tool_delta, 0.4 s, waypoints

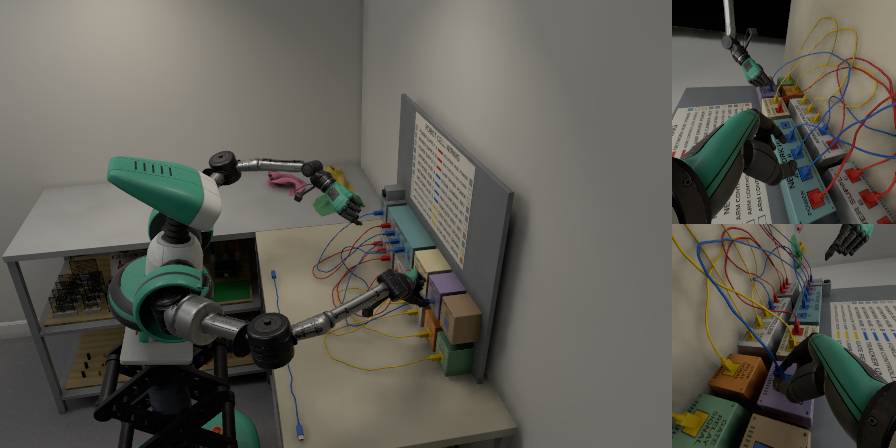R 231 924 1231, 67 72 17, -20 -4 98, 3, tips 16 35 124, 15 61 125, 7 45 64, -10 43 57, -21 41 52. L 64 858 1586, 70 70 14, -19 -1 98, 18, tips 15 -24 124, 15 -70 125, 7 -44 74, -10 -40 66, -22 -39 59. Base. Camera 1091, 0 48 88, 100 1 0

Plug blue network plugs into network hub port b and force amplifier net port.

R499500501501499500497t499509497i502490496m500500501r500500499l500500499 L500500501500500500501t500500500i500500500m500500500r500500500l500500500 B500500500
